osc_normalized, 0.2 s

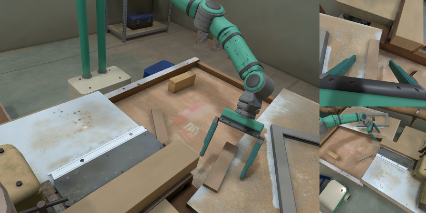R 873 -312 91, 15 -58 -80, -97 -26 0, 128. Camera 1058 -858 681, -53 59 -60, 68 72 12

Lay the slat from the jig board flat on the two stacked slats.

[-0.001, -0.002, -0.003, 0.000, 0.000, 0.000, -0.41]
